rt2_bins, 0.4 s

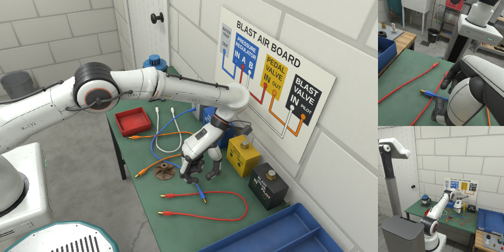R 642 -162 46, -4 -31 -95, -99 14 -1, 10, tips 24 44 155, 25 90 157, 9 62 105, -14 57 94, -30 55 84. Base. Camera 353 -635 796, 33 66 -67, 90 -44 1

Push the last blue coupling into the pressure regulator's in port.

0 119 109 111 128 129 143 236 128 128 128 128 128 128 128 128 128 128 128 128 128 128 128 128 128 128
